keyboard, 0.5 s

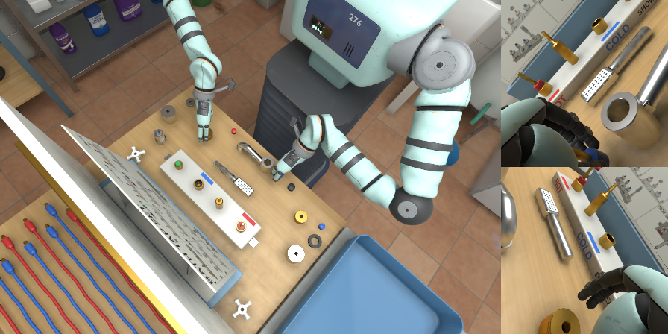R -73 838 471, 0 100 0, -16 0 -99, 57, tips 12 4 104, 20 74 105, 5 74 105. L 165 838 328, 0 100 0, 70 0 71, 12, tips 14 -27 104, 20 -50 104, 5 -53 105. Base. Camera 881, 8 92 38, 100 -9 0

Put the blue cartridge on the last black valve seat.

L> a100 r36 s36 e17 x12 thumb -1 0 1 index 1 -1 1 middle 0 1 0
